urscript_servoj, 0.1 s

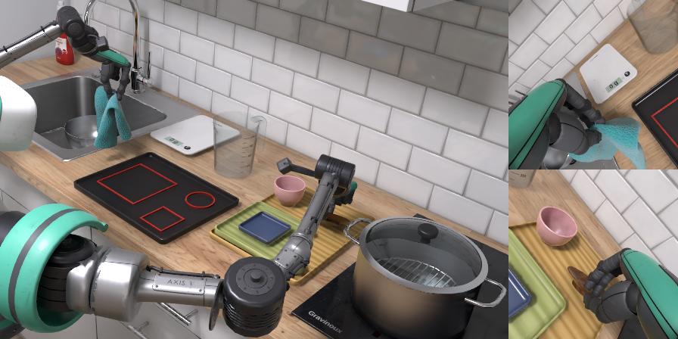R joints 96 75 -69 79 91 -59 -7, 622 -471 62, 13 3 -99, 98 16 14, 1, tips 16 41 122, 22 58 124, 5 56 123, -10 43 57, -22 41 51. L joints 115 30 -71 70 79 -82 19, 664 123 185, 0 0 -100, -94 35 0, 2, tips 9 -34 124, 23 -49 125, 5 -54 125, -10 -43 56, -22 -42 51. Torso joints 169. Base. Camera -488 -756 779, 81 34 -48, 43 -90 8
servoj([1.6730, 1.3134, -1.2101, 1.3848, 1.5863, -1.0261, -0.1203]) # right
rq_move(252) # right
set_thumb([0.016, 0.041, 0.122]) # right
set_index([0.022, 0.058, 0.124]) # right
set_middle([0.005, 0.056, 0.123]) # right
set_ring([-0.010, 0.043, 0.057]) # right
set_little([-0.022, 0.041, 0.051]) # right
servoj([1.9992, 0.5301, -1.2444, 1.2159, 1.3758, -1.4259, 0.3280]) # left
rq_move(249) # left
set_thumb([0.009, -0.034, 0.124]) # left
set_index([0.023, -0.049, 0.125]) # left
set_middle([0.005, -0.054, 0.125]) # left
set_ring([-0.010, -0.043, 0.056]) # left
set_little([-0.022, -0.042, 0.051]) # left
set_torso([0.169])
set_base([0.000, 0.000, 0.0000])

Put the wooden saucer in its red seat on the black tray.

servoj([1.7172, 1.2993, -1.1788, 1.3838, 1.5674, -1.0912, -0.1024]) # right
rq_move(255) # right
set_thumb([0.016, 0.053, 0.117]) # right
set_index([0.022, 0.051, 0.122]) # right
set_middle([0.005, 0.048, 0.120]) # right
set_ring([-0.011, 0.043, 0.056]) # right
servoj([1.9996, 0.5308, -1.2444, 1.2171, 1.3758, -1.4267, 0.3289]) # left
rq_move(254) # left
set_thumb([0.017, -0.058, 0.116]) # left
set_index([0.020, -0.040, 0.121]) # left
set_middle([0.005, -0.042, 0.119]) # left
set_ring([-0.010, -0.043, 0.055]) # left
set_little([-0.021, -0.041, 0.051]) # left
